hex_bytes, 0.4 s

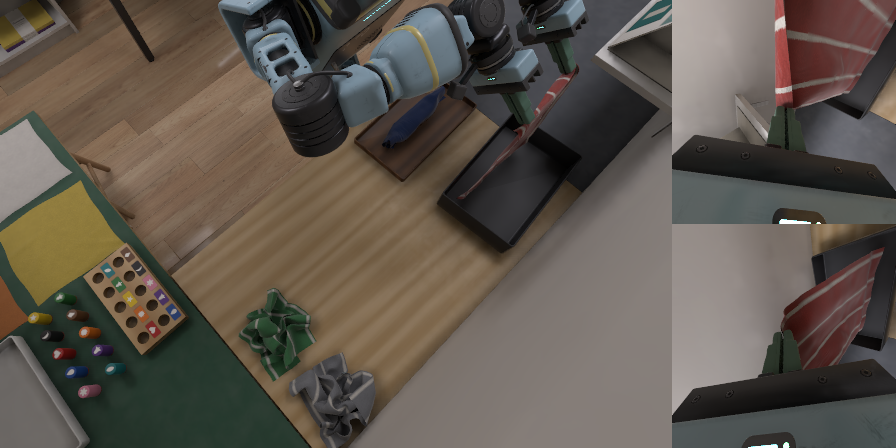R 349 619 426, 62 65 -44, -42 75 51, 2. L 470 649 567, 60 66 -45, -43 75 51, 2. Base. Camera 1004, 0 94 33, 100 0 0

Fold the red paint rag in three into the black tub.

81582190D800800800F7B81581F91480A7F8806FFF800800800
